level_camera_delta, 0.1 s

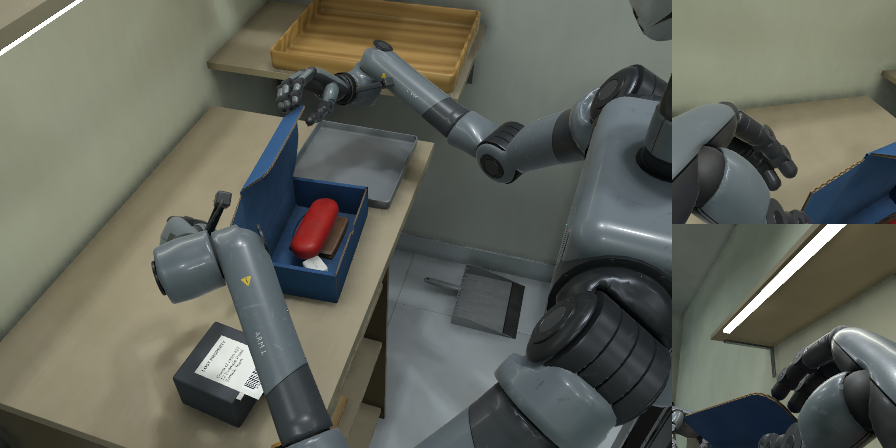R -88 631 981, -35 19 -92, -61 -79 7, 29, tips 17 25 123, 26 71 125, 6 71 124, -15 70 121. L -211 660 680, 39 68 62, 88 -6 -48, 28, tips 17 -24 124, 26 -69 125, 6 -69 124, -15 -70 121. Base. Camera 880, -3 68 73, 100 4 0

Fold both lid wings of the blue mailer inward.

R506497520503502482499t500499501i500499500m500500500r500499500 L500501500500500500499t500500500i500500500m500501499r500500500 B500500500
